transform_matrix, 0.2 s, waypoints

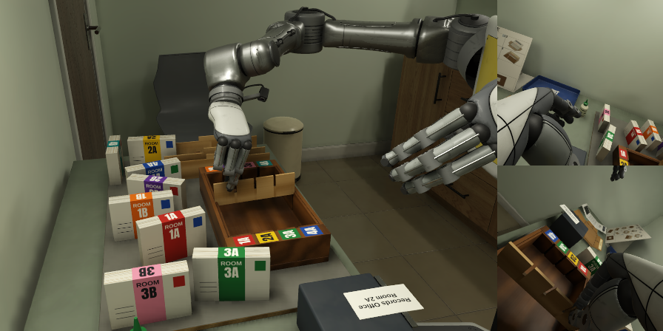R 632 51 103, 18 15 -97, -26 96 10, 0, tips 17 43 133, 18 57 135, 7 48 68, -11 47 60. L 392 324 290, 45 -59 -67, -73 -68 10, 104, tips 9 10 133, 25 -112 135, 6 -113 135, -11 -113 131. Base. Camera 598 803 484, 0 -91 -42, -100 0 0
right matrix: -0.950 -0.256 0.178 0.632 -0.230 0.961 0.152 0.051 -0.211 0.104 -0.972 0.103; gripper: 0.000; thumb: 0.017 0.043 0.133; index: 0.018 0.057 0.135; middle: 0.007 0.048 0.068; ring: -0.011 0.047 0.060
left matrix: 0.516 -0.726 0.455 0.392 -0.441 -0.680 -0.586 0.324 0.734 0.101 -0.671 0.290; gripper: 0.104; thumb: 0.009 0.010 0.133; index: 0.025 -0.112 0.135; middle: 0.006 -0.113 0.135; ring: -0.011 -0.113 0.131
base: 0.000 0.000 0.000

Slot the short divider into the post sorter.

right matrix: -0.944 -0.259 0.206 0.630 -0.229 0.961 0.158 0.051 -0.238 0.102 -0.966 0.102; thumb: 0.018 0.070 0.121; index: 0.024 0.028 0.119
left matrix: 0.515 -0.726 0.455 0.392 -0.441 -0.680 -0.586 0.324 0.735 0.101 -0.671 0.290
